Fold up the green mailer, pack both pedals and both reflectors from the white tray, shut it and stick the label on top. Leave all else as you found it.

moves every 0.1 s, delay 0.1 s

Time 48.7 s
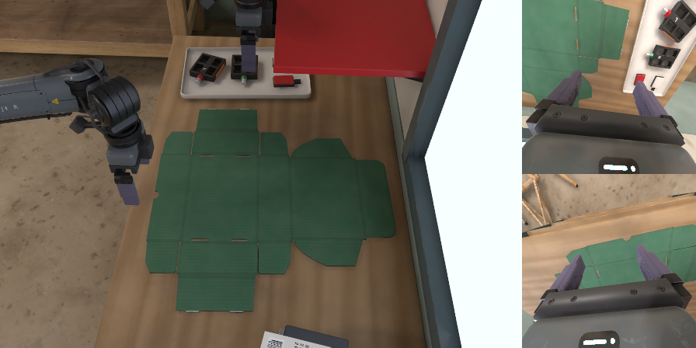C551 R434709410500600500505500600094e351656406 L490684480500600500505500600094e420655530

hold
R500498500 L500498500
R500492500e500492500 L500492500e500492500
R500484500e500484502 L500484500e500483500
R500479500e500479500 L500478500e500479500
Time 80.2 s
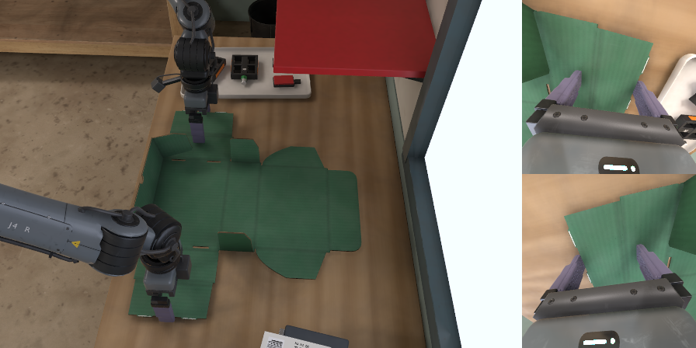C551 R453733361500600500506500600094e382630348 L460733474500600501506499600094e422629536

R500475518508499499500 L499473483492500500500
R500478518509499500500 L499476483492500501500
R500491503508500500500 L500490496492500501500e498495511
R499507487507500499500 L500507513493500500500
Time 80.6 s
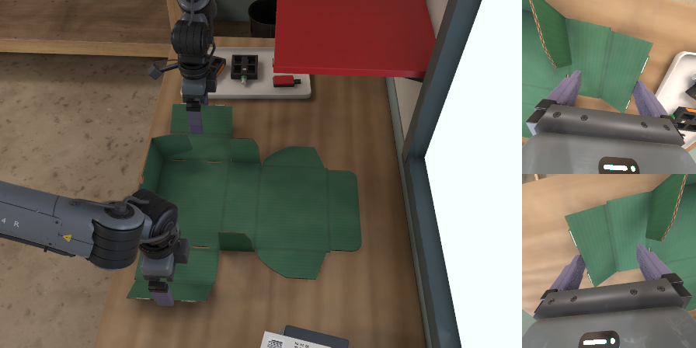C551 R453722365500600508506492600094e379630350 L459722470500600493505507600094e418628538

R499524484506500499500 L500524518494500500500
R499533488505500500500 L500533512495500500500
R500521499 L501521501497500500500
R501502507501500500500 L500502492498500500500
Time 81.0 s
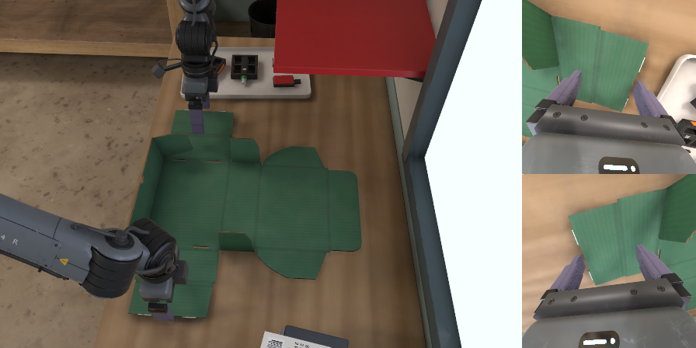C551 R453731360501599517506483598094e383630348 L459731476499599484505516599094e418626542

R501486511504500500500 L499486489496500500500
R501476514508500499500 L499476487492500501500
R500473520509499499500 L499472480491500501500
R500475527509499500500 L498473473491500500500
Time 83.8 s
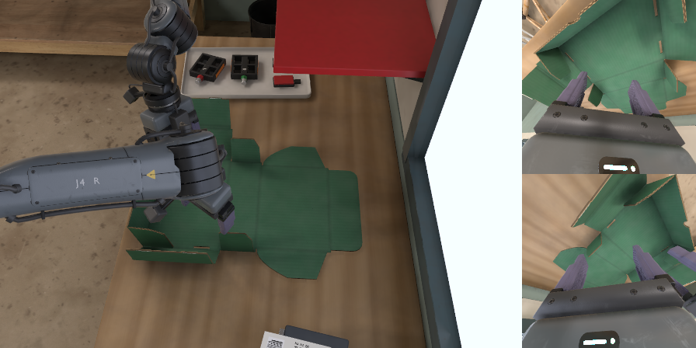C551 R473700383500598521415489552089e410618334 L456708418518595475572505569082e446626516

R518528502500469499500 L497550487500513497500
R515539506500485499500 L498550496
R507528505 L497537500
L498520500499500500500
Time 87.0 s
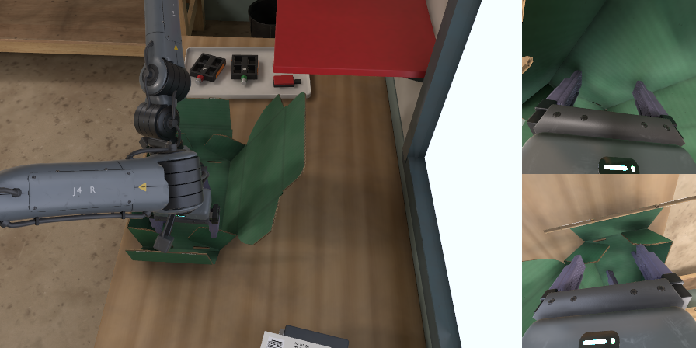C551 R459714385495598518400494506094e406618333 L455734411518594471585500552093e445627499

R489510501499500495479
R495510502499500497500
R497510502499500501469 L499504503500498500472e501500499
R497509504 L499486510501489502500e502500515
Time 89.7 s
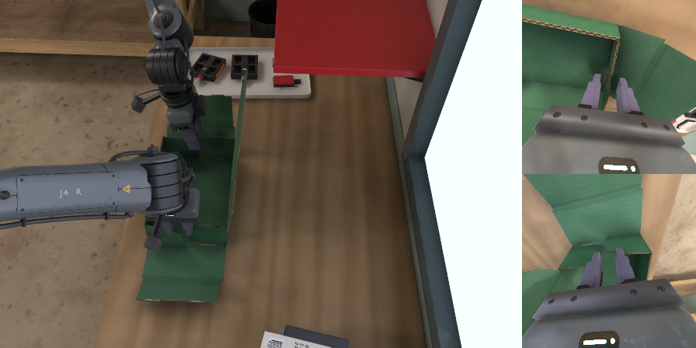C551 R457719389500598517400499504029e402620334 L460723450517598500504499600024e427630528

L499508498
L499502497
L499502497
L499501497
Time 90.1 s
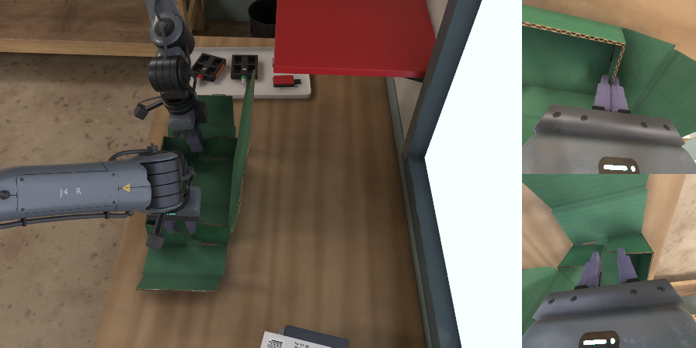C551 R457719389501598517400500503031e402620334 L460726449517598499503501600006e428631526

hold
R498503500500501501503
R498485495500504501500
R498467489501510500508
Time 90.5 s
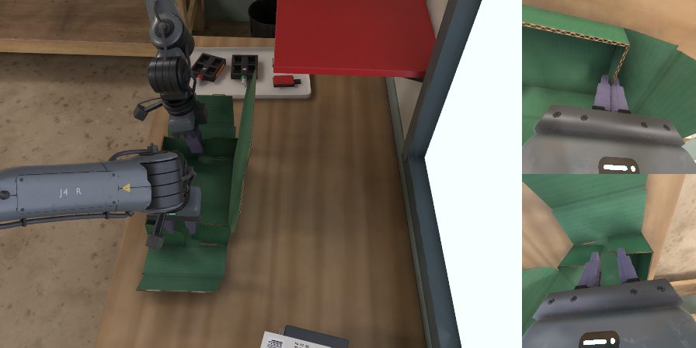C551 R457718389501598518400500505033e402620334 L460726448517598499504501600005e428631526

R500468483503526500500
R502480479504543501506 L499502499
R502487476505552501500 L499505500
R502488474505553500505 L499507500
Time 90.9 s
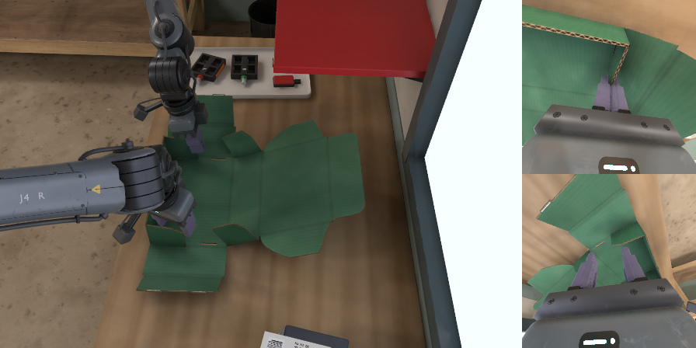C551 R457706381510598520414498551046e393616326 L460726448517598499504501600005e428631526

R502490473505552500500 L499508501501500500500
R502491472506551500504
R501494469507546500500
R501498466507539500500
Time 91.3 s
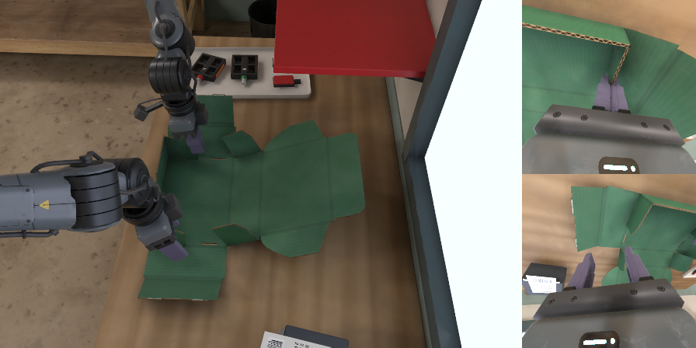C551 R458702369524596515476491597055e379613323 L460726448517599499504500600005e428631525

R501507458510523499500
R501517452513507498500
R501524453514501498500
R503529464515500498500
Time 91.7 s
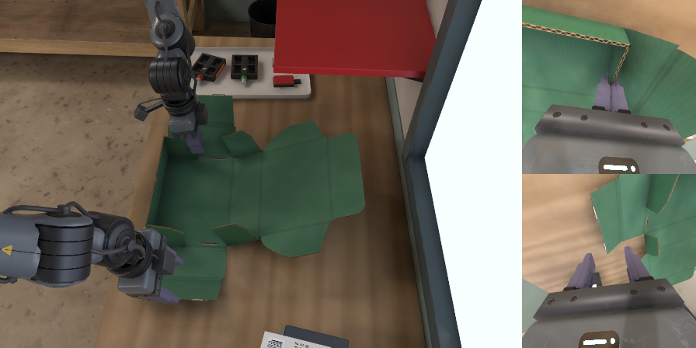C551 R459706350530593523504475597055e372608319 L460726448517599499504500600005e428631525

R504536480515499499500
R505542496516500499500e538517513
R505537514515500500500e540513512
R504524530511500500500e527513515
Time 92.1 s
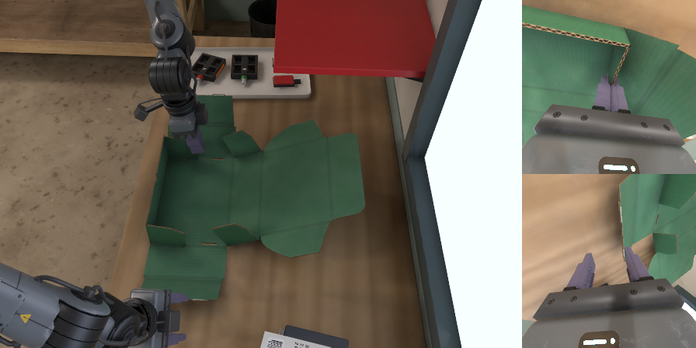C551 R461723344531584545503452588055e383613323 L460726448517599499504500600005e428631525

R502513533507500500500
R499506517503500501500
hold
R499500499
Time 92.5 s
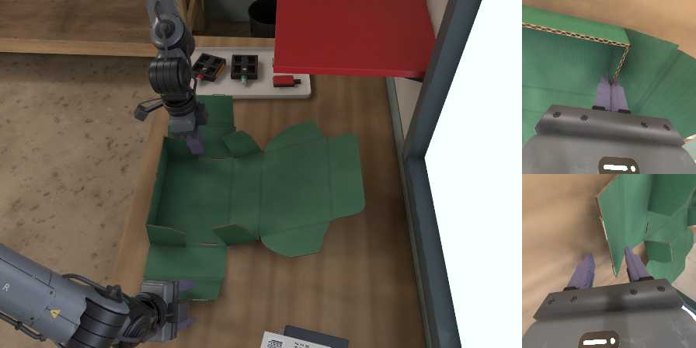C551 R462728354531579552503444583055e390617328 L460726448517599499504500600005e428631525

hold
hold
R499474499
R500451500500498499505
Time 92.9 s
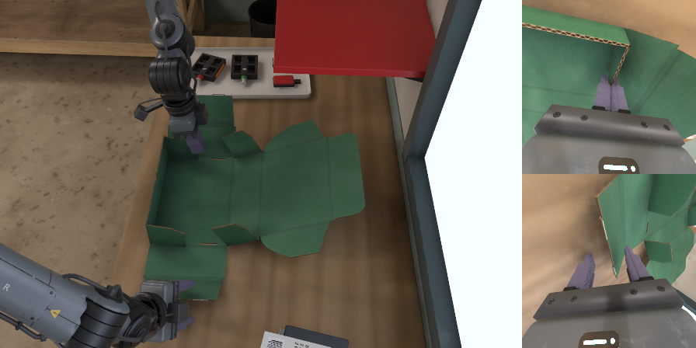C551 R462727354531579552504444583055e390617328 L460726448517599499504501600005e428631525

R503454505496488498500
R509468516493478496514
R513480523490467494500
R514489527488459492513
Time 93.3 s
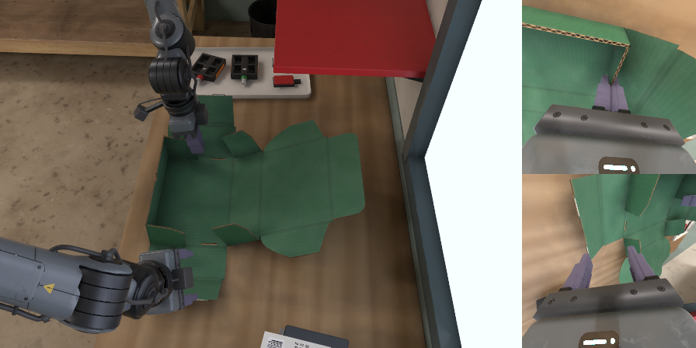C551 R464709359522582552481451585069e386610320 L460726448517599499504500600005e428631525

R517492528486456492500
R516494527486455492508
R517494526486455492500
R517494525486456492509
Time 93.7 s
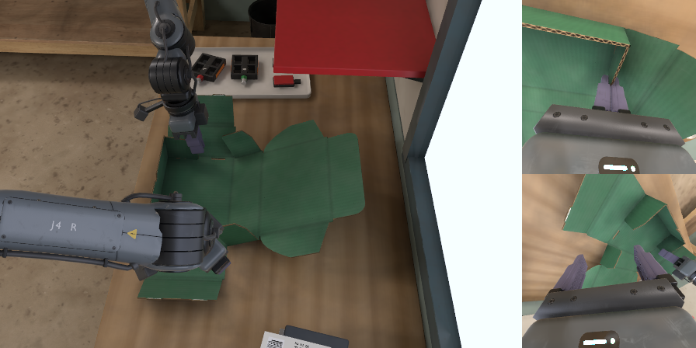C551 R472706371500591541424473559085e406609323 L460726448517599499504500600005e428631525

R517497524486456492500
R514504521487459492500
R510521521492475495500
R506536519497492499500
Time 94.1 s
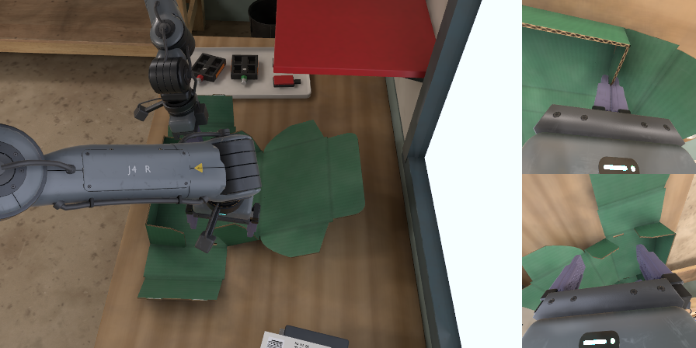C551 R479706382492598519401491505094e425609333 L460726448517599499504500600005e428631525

R501532512
R497520504 L499507501500500499510
R494509499 L499506501500500499508
R493503500 L499504501501500500521
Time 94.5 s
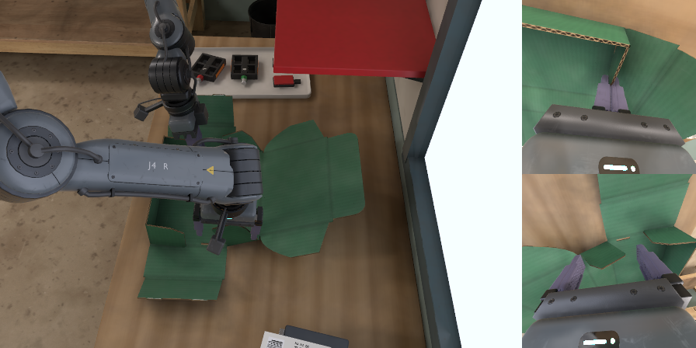C551 R479718386491598518400491503094e429613343 L460726448517598498504501600005e428631525

R496500499 L499503501
L499495500
L498472500
L497453497499501499510
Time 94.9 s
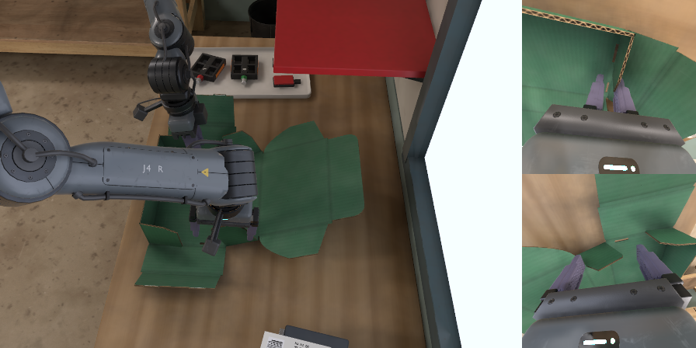C551 R478718386492598518400491503094e428614342 L459724448517599500504500600026e428631525

L499454485498511498500
L502463470496523497507
L504473458494532496500e524497490
L502484453493536495528
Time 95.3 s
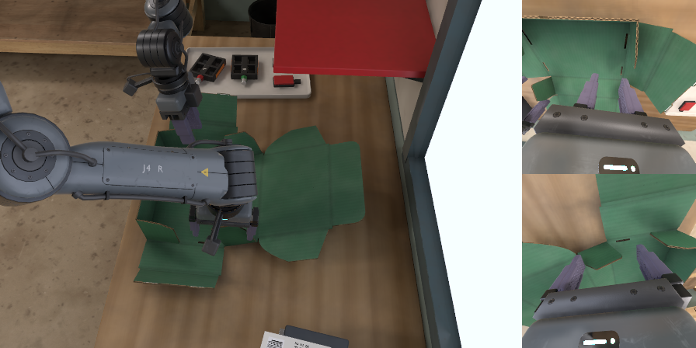C551 R478718386492598518400491503094e428614342 L459706439519598490528504596039e426631528

L501500454495535494500
L498518459498532494540
L497534464500529493528
L497546471500524493500
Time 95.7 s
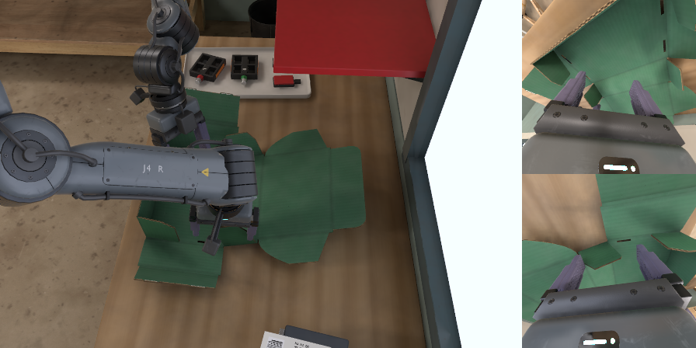C551 R478718386492598518400491503094e428614342 L459709419519595475573504569087e441628519

L498553484500514496500
L499554495e496504471
L500539500e495503479
L500520501
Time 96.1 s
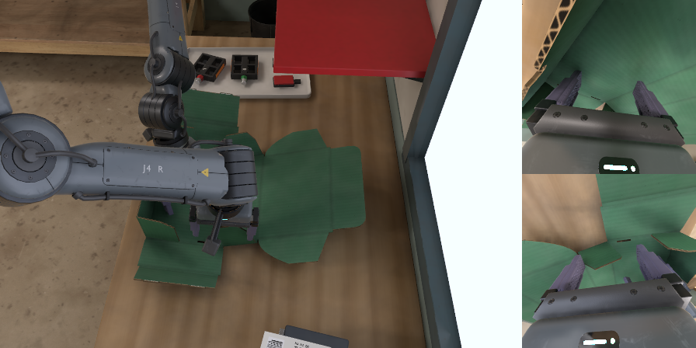C551 R477719386492598518400491503094e428614342 L458731413519594472584500554094e445628504

L500510501
L499508501
hold
hold
hold
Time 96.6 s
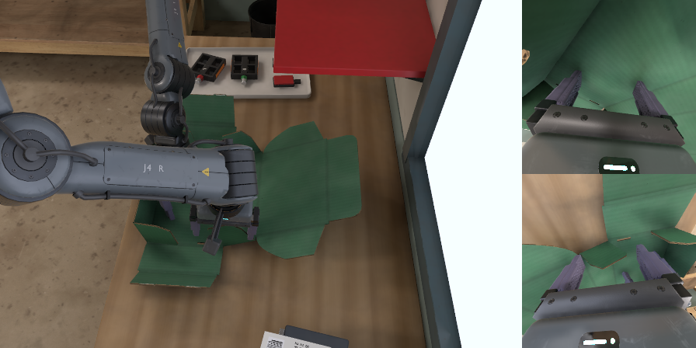C551 R478719386492598518400491503094e428614342 L459734413519594471584500555094e443628501

R493499500500502500500
R487497500500503500500
R483494499500502500500
R480492500
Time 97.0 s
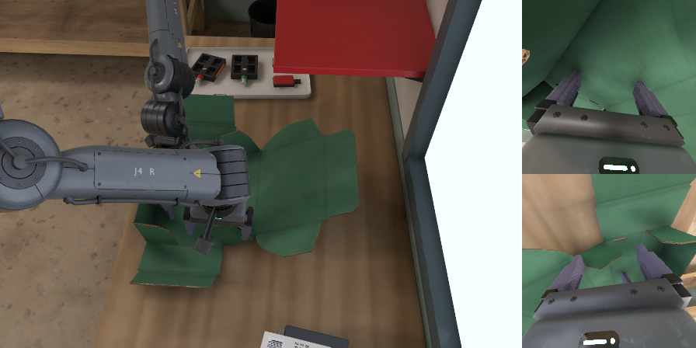C551 R474717386493598518401491506094e425614340 L459734413519594471584500555094e443628501

R478494501
R478497501
R477499501
R477502501
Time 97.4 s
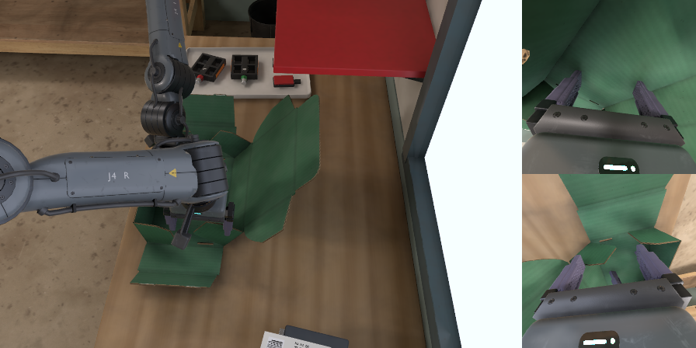C551 R466715387493598518401492506094e418614334 L459734413519594471584500555094e443628501

R477505501500500500500
R479507501499500499487
R486507502499500496500
R494506505500500494479
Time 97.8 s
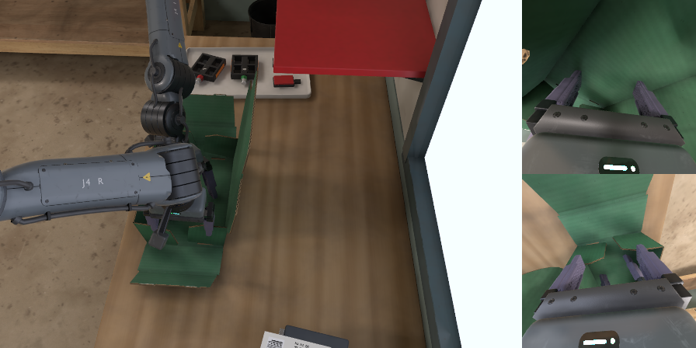C551 R457716388496598518400495506094e412614330 L459734413519594471584500555094e443628501

R496507505500500496500
R495509506500500499465
R496509505
R497507503500499500478
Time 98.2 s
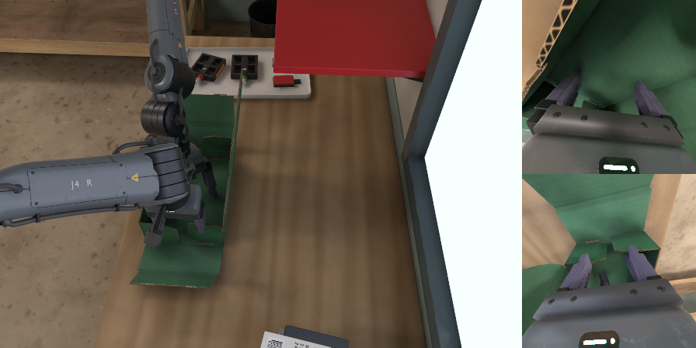C551 R457718390501598518400500507061e409615330 L459734413519594472584500555094e443628501

R497506502
R500506502500500499495
R500507502
R502508502500501499483
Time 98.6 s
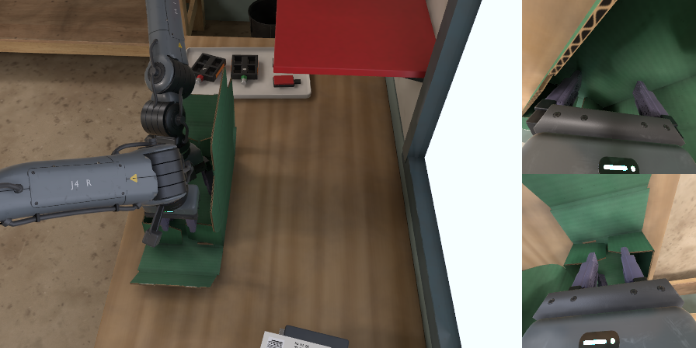C551 R456719390500598518400499506043e409615330 L459734413519594472584500555094e444628501

hold
R508508502
hold
hold
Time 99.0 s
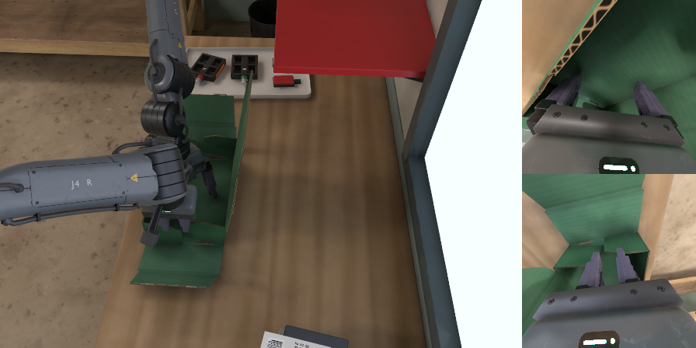C551 R454719390498598517400497505029e409616331 L459734413519594472584500555094e444628501

hold
R509508502500501496500 L499504503500498500470
L500486510501489502500
L501464520502479504460
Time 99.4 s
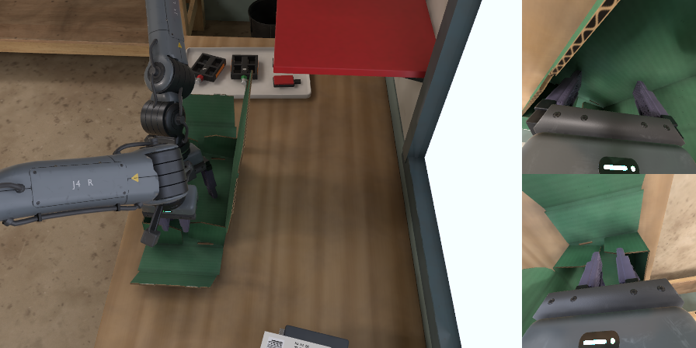C551 R455719390498598518400497506027e409616331 L458733414519594472582500557094e444628501

L503456530502471504460
L504462539503465505460
L504471548504460507460e466507532
L505479555505458507471e459507528
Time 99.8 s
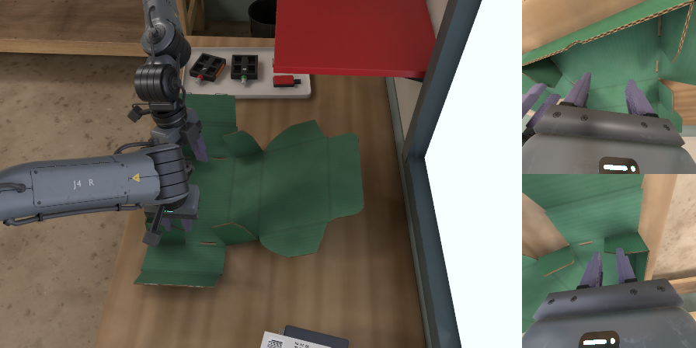C551 R455719390499598518400498506027e409616331 L460716427521597485547503588056e437630517

L504489559504467505500e462503529
L503496555503480503500e472497530
L504499536502491501500e486496519
Le496498507
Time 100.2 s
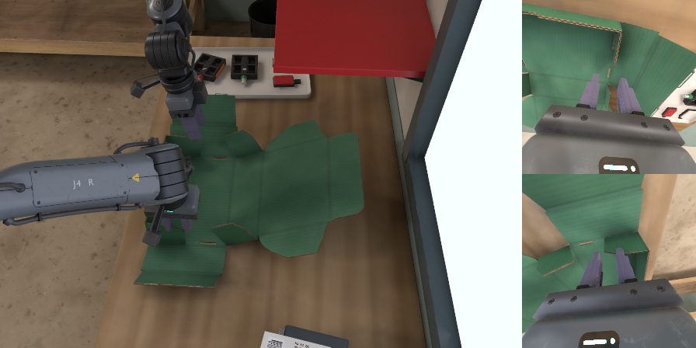C551 R455719390499598517400498506027e409616331 L461711451517598499507500600034e421631530

L501500502500499500500
L500500501
hold
hold
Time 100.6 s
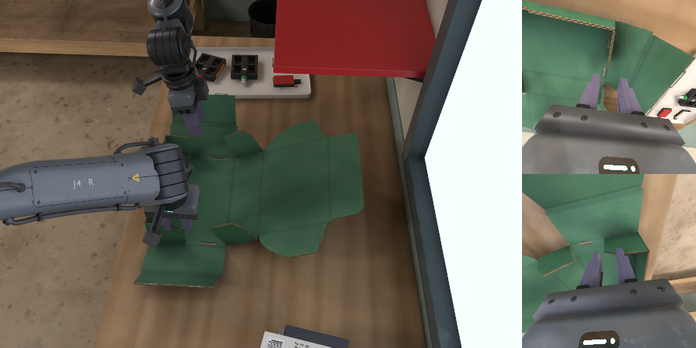C551 R455719390499598517400498506027e409616331 L461712452517598499506500600034e420631531

hold
hold
L501500501
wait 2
L501494481499514498514
L501490461497528495529
L500492454497533494500
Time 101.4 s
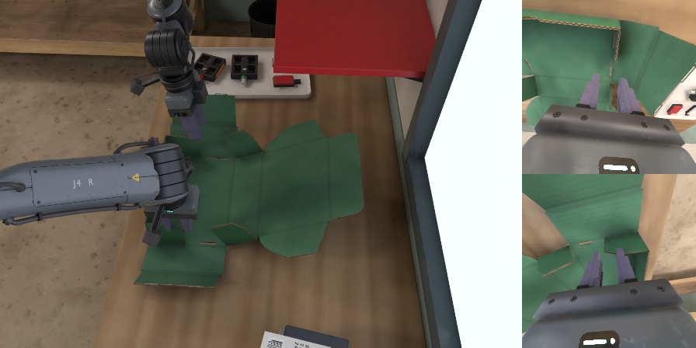C551 R455719390499598517400498506027e409615331 L461710445519598494521501598034e422631530

L498499456497533495540e535495480
L497508456497532495539e535494476
R504508502500501497509 L497517458497532495538
L495525463497529496500
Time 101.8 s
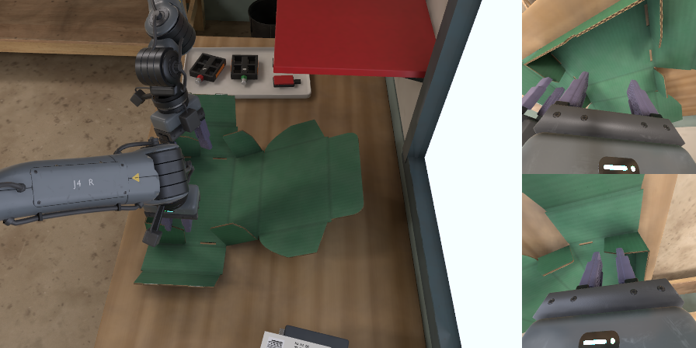C551 R455719390499598517400498506027e409616331 L460711425521596480566501575078e438629521

R504508502500500498525 L496531470497524496500
L498539483498514498500
R504505502500501497540 L500543495
R499489501500500498534 L497534501
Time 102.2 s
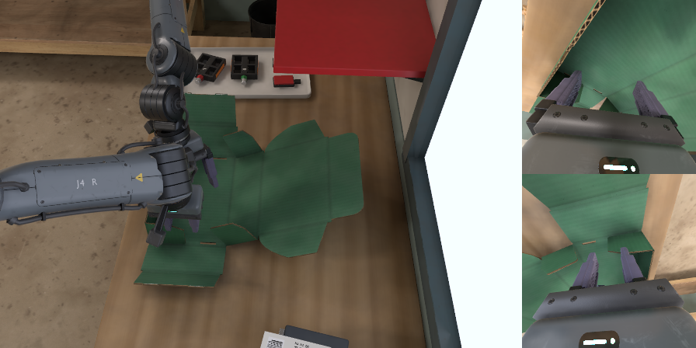C551 R458719390500598517400499506049e410616331 L460727413518594471585500552094e444628508

R502472499500500499537 L495520502
R524471496500500501500 L500510500
R537482495500499504500 L502507500
R544490496500499505500 L502508501
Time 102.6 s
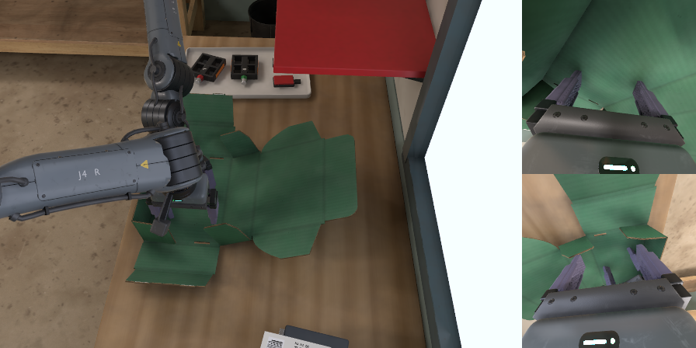C551 R463709390499598518400498506094e412613329 L458734414518594471585500552094e442629503

R542497495500500505500
R531513497500500503500
R516528498
R503527499500500501500
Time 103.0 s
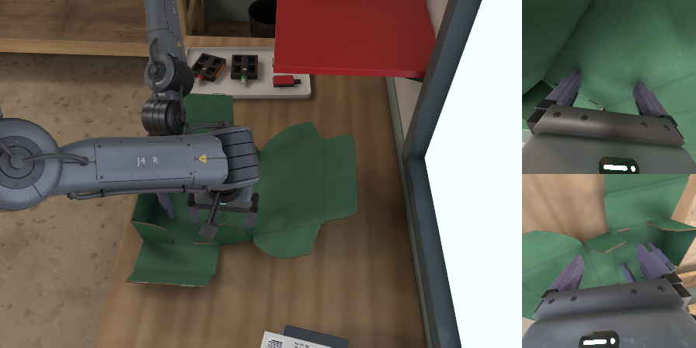C551 R478712388493598518400492505094e426612339 L458734414518594471585500552094e441629502

R497517499500500500500
R492506499
R488498500
R485494500
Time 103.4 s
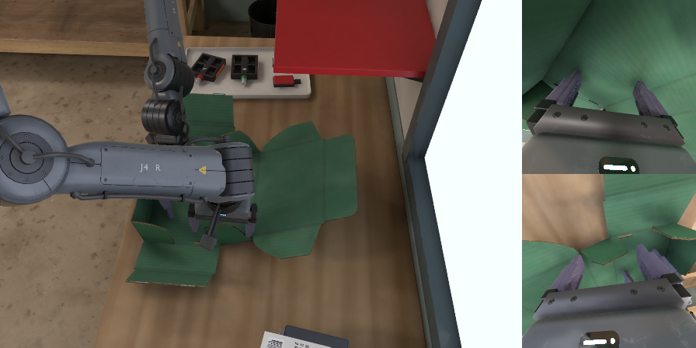C551 R476718388492598518401491505094e427615342 L458734414518594471585500552094e442629502

R482493500e489498486
R480494500
R479497500
R477500501
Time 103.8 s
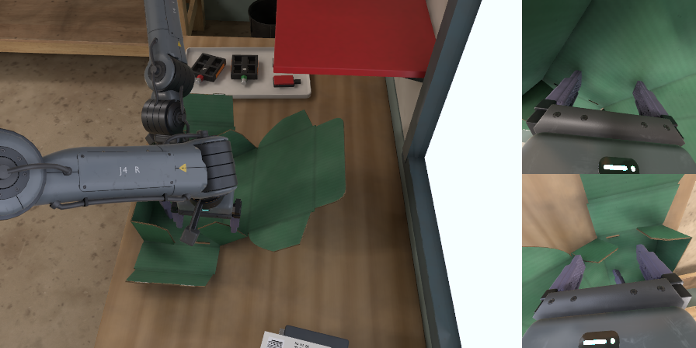C551 R469715389493598518400492505094e421614336 L458734414518594471585500552094e442629502

R477504501
R477507501
R478510500
R485510500500500502500
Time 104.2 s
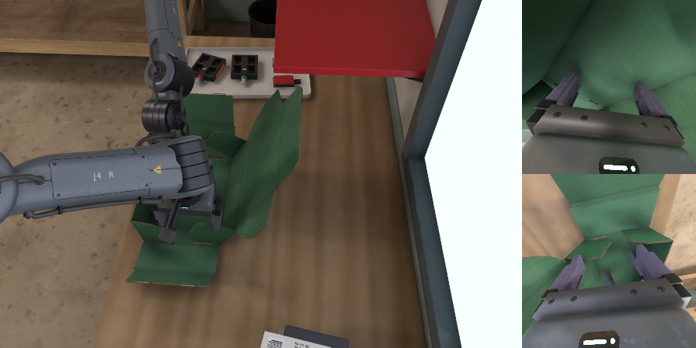C551 R460714389495598518400494505093e415614332 L458734414518594471585500552094e442629502

hold
hold
hold
R493506499500499503500
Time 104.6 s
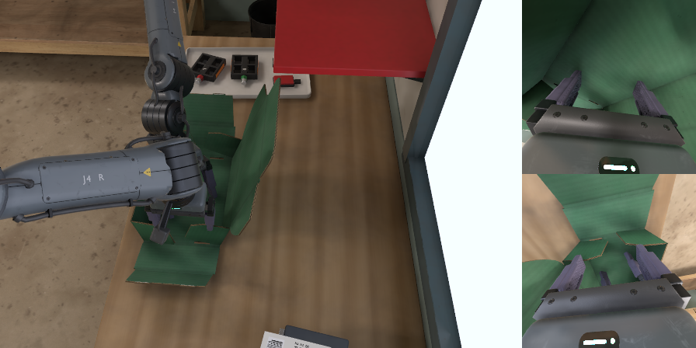C551 R458715389496598518400495505093e412614330 L458734414518594471585500552094e442629502

R488505500500498502493
R486507500499498501500
R489507500499498500482
R494506500500500499500
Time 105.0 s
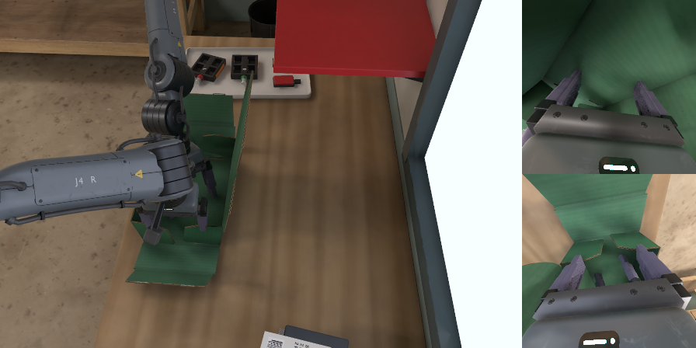C551 R454716390496598517400495503094e410614330 L458734414518594471585500552094e442629502

R499506501500502499481
R501506502500505498500
R502506503500507498497
R501507503500508499500
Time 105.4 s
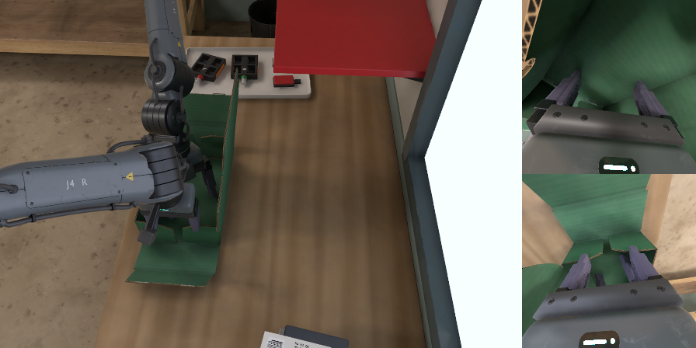C551 R454717390500598518400499508067e408615329 L458734414518594471585500552094e442629502

R501507503500508499500
R500508501499506500500
R500509500
R500509500500502501500
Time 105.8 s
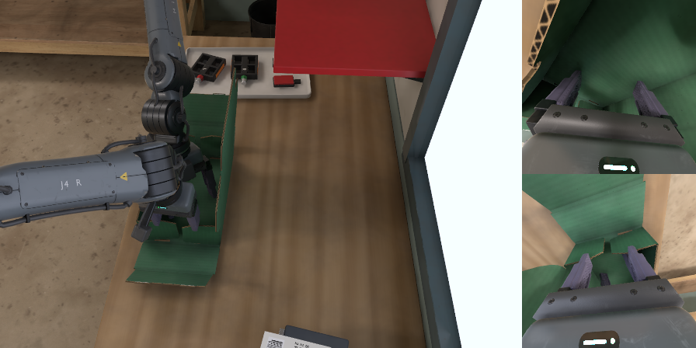C551 R455718391503598517401501516066e406615329 L458734414518594471585500552094e442629502

hold
hold
R500508499 L502486509501489502470e501499514
L503464519502478503460
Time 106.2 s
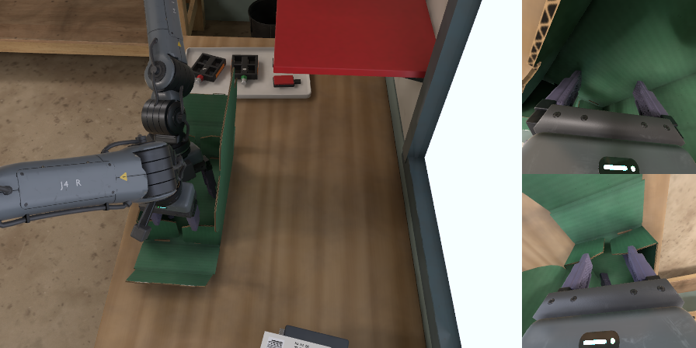C551 R454718391503598518402500517066e406616329 L458733414518594472584500554094e442629502

L503456529502471504460
L502463539503465506460
L502471548504459507460
L501479555505457507464
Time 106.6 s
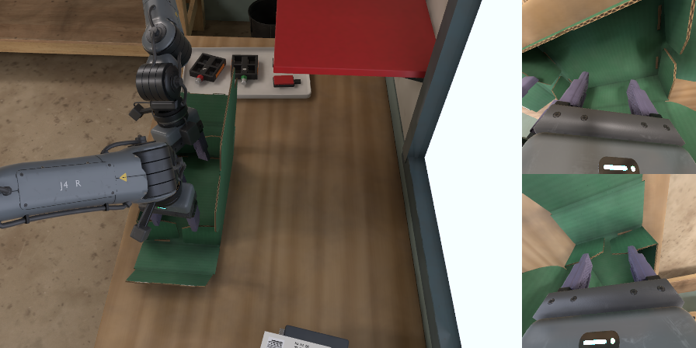C551 R455718391503598517402500518066e406616329 L460716428521597485549503587063e436630517

L501489558504466505500
L503500554503479503476
L503522534e498495516
L501540512500497500492e515497500
